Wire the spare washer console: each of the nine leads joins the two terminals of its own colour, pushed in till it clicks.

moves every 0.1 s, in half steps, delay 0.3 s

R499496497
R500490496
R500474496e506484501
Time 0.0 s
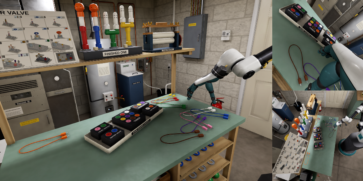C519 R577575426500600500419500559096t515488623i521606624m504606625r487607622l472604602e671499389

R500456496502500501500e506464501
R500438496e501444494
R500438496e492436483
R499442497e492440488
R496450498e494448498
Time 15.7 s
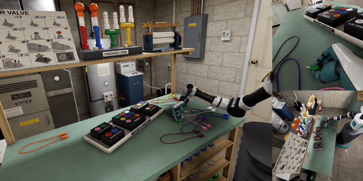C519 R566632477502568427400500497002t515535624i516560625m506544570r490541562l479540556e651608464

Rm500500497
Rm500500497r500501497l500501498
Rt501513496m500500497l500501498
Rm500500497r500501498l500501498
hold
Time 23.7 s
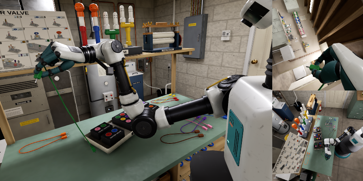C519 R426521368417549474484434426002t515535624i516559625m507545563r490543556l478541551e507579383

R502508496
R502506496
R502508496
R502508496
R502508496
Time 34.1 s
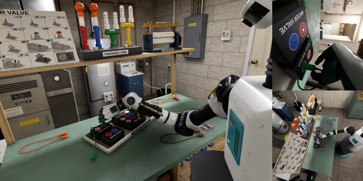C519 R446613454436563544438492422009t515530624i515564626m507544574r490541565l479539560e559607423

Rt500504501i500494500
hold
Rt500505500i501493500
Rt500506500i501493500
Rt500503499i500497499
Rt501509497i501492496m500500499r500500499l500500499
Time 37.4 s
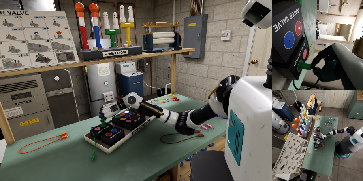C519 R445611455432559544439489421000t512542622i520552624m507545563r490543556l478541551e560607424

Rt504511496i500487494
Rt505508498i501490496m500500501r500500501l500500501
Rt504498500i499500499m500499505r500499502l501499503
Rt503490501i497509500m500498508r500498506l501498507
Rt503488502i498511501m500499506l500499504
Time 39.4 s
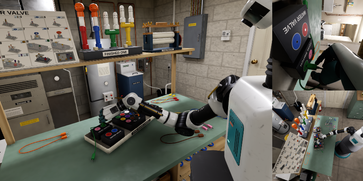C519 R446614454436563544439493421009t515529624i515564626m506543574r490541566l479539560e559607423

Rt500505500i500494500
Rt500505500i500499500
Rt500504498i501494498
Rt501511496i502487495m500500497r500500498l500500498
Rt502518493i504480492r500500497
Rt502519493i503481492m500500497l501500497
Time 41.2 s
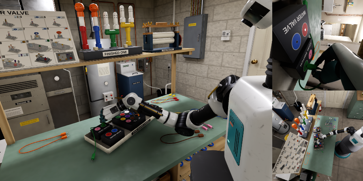C519 R446614454436563544439493421003t515534624i516560626m506544567r491540559l479540554e559607423

R502496496500502500500
R502492496
R501490494i500499499
hold
R501492497
hold
Rt500501500
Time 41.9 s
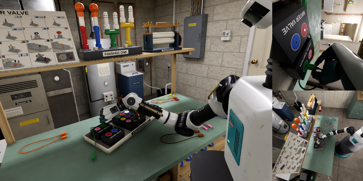C519 R447613454437563545438493422004t515533624i516561625m506544568r491540560l479540555e559608422

hold
Ri499500501
Rt500499500i500498501m500500507r499500506l500499505
Ri500497500
Ri501494500
Rt501506499i501494498m500500501
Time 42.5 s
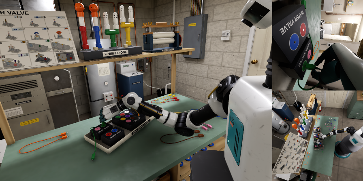C519 R446613454437563545438493422005t515533624i515561625m506544568r491540560l479540555e559607422

Rt501514496i502488495m500500497r500500498l501501498
Rt502521493i503482492r500500497
Rm500500497l501501497
Rm500500497r500500497l501500497
Rt502515495i503486494m500500497r500500497
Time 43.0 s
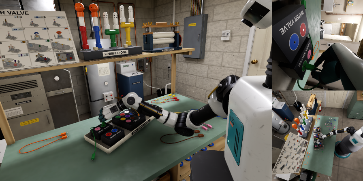C519 R446613454437563545438493422002t515533624i516557625m507544573r490540564l479539558e559607422

Rt501509497i501492497m500500497l500500498
Rt501508498i501493498m500500497r500501497l500500498
Rm500500497l500500498
R502494496m500500497r500501497l500501498
R501490497m500500497l500501498
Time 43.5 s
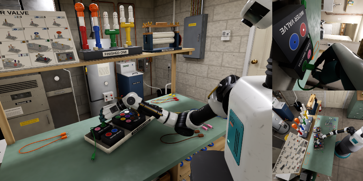C519 R446613454437563545438493422002t515533624i516558625m507544568r490540560l479540554e559607423

hold
Rm500501498r500501499l500501499
hold
hold
Rt501507498i501493498m500500501
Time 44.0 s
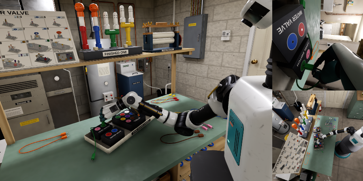C519 R446612454436563545438493422000t515536623i516555625m507544564r490541557l478541552e559607423

Rt501508498i501492497
Rt502509498i502491497
Rt502511497i502490496r500500501l501500501
Rt502512496i502488496
Rt502513496i502487495
Rt502514495i502486494
R502502499t502515495i503485494
R503508501t502516494i503484493r500501499
R504516502t502517493i503483492m500500499l500500499
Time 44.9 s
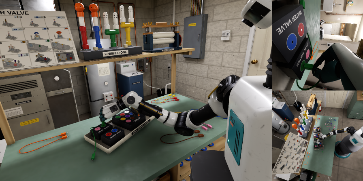C519 R446612454436563545438493422000t515538624i516554625m507545564r490542557l479541552e559607423

R504522502
R503524505499500498500
R502528506
R503530508
R502532506
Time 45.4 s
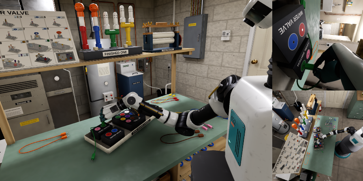C519 R446612454435562545438492422000t513539623i516555625m507545563r490543557l478541551e559607423

R503532505
hold
hold
R503516501
R502506499
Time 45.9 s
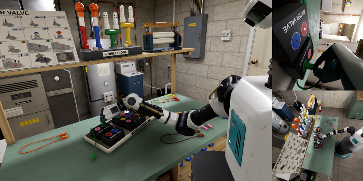C519 R446613455435561544439491422000t513540623i516556625m507545563r490543557l478541551e560607423

R501498497
R501492497
R502490496
R502492496
Rt502513495i503484494m500500499r499500499l500501499
Rt502515494i503482493
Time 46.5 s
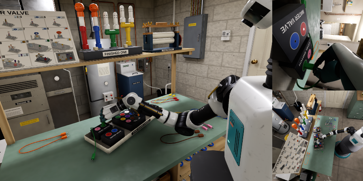C519 R446613455436563544438492422000t514540623i516555625m507545563r490543557l478541551e559607423

Rt502513495i502484494
Rt502511496i502487495m500500501r500500501l500499501
Rt501502499i501497498m499500503r501498503l501498503
Rt500491501i499509500m499500506r500498505l501498506
Rt500487501i499513500m500499506r500498508l501498507
Rt500487501i498514501
Rt500493500i499507500m500500503r500500504l500499503
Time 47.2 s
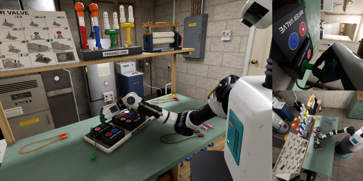C519 R446613455436563544438492422000t515538623i516556625m506545564r490541558l478541553e559607423

Rt500498500r500500502
Rm500500502
Rm500500502
Rm500500502
Rm500500502
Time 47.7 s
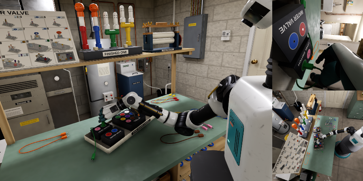C519 R446613455436563544438493422016t515525624i515569625m506544571r490540566l478539559e559607423

hold
R506492494
R514484488m500499501
R527472480
R539460472
R541456464492504496500
R532462457483510492500
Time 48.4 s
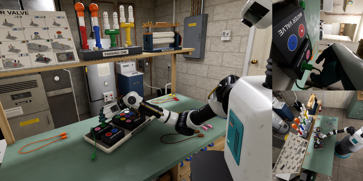C519 R448611453436563544438493422016t515525624i515569625m507544574r490540566l478539559e560607423

R514480455468518485500
R495498453455526479500
R482506454447530475500
R477512455445530474500
R477512455445530474500
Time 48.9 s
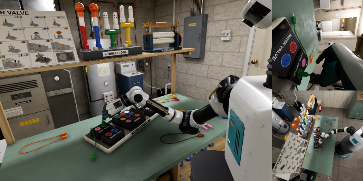C519 R455604444445573539431486429016t515525624i515569625m507543574r490540566l478539559e565607425

R480514456445532474500
R482514454445532471500
R481516457445532471500
R481518457444532473500
R481518457445532474500
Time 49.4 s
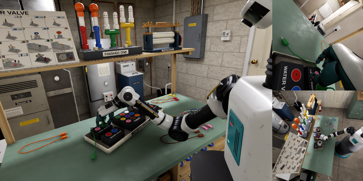C519 R450610431473596506410477463016t515525624i515569625m507543574r490540566l478539559e547608414

R481518457445532474500
R481520457445532474500
R486526461451528477500
R489536464462522482500
R493544471473516489500
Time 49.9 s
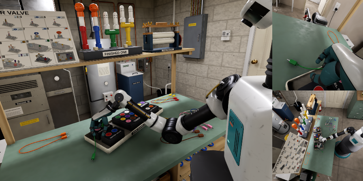C519 R446615421491594468401488494016t515525624i515569625m507543574r490540566l478539559e541607410

R497544481487508494500
R499532488
hold
hold
hold
